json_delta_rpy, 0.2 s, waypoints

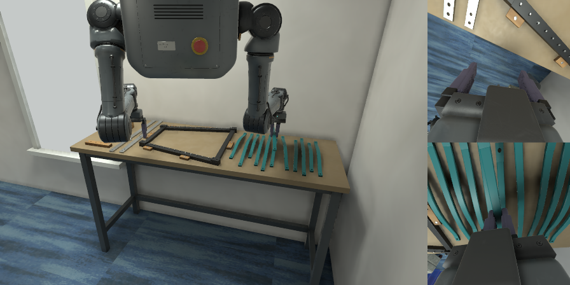R 400 -397 88, 0 0 -100, -13 -99 0, 16. L 259 291 132, 0 0 -100, 0 -100 0, 94. Base. Camera -893 -125 641, 90 3 -42, 3 -100 0

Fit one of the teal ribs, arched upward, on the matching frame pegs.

{"right": {"position": {"x": 0.8, "y": 3.2, "z": -0.3}, "rotation": {"roll": 0.1, "pitch": -0.1, "yaw": 0.0}, "grip": 0.00}, "left": {"position": {"x": 0.2, "y": 2.9, "z": 0.6}, "rotation": {"roll": 0.2, "pitch": 0.1, "yaw": 0.0}}, "base": {"forward": -4.5, "left": 26.0, "turn_left": 3.1}}
